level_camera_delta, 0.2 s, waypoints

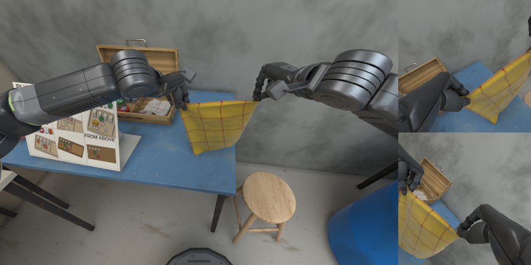R 171 255 393, -11 91 41, -23 -42 88, 0, tips 16 40 125, 23 46 124, 8 50 126, -10 43 56, -22 42 51. L -46 310 416, 25 96 13, -16 18 -97, 0, tips 14 -40 125, 24 -47 125, 4 -50 126, -13 -47 121, -28 -49 109. Base. Head 0 42. Camera 561, 0 72 69, 100 0 0

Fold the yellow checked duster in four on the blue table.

R504512492502500500500t501523491i497493497m497489494r499499501l501499501 L485469505501507525500t504477491i496511495m501508496r500500500l500499500 B500500500 E500500
